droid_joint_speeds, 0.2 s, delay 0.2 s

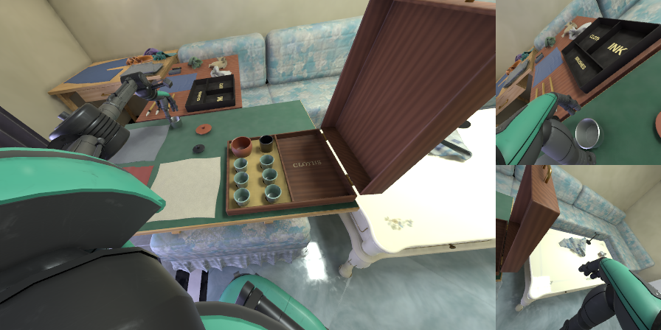R joints 92 63 -37 125 -101 109 -129, 438 -235 1113, 0 0 -100, 100 0 0, 96, tips 15 -12 123, 21 106 124, 4 106 125, -13 107 122, -28 104 102. L joints 68 68 -40 30 72 -52 -6, 498 779 829, 0 0 -100, -79 -61 1, 77, tips 15 -2 125, 24 -94 126, 6 -93 125, -10 -40 66, -21 -39 59. Torso joints 184. Base. Head 35 40. Camera 155 49 1225, 49 44 -75, 56 -82 -11

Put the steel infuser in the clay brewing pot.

[0.00, 0.00, 0.00, 0.00, 0.00, 0.00, 0.00, 0.00, 0.000, 0.000, 0.000, 0.000, 0.000, 0.000, 0.000, 0.000, 0.000, 0.000, 0.000, 0.000, 0.000, 0.000, 0.000, 0.03, -0.11, 0.02, -0.20, 0.00, 0.08, -0.13, 0.20, 0.000, 0.013, 0.000, 0.000, 0.000, 0.000, 0.000, -0.012, 0.005, 0.000, 0.000, 0.000, 0.000, 0.000, 0.000, 0.000, 0.000, 0.000, 0.00, 0.00, 0.00]
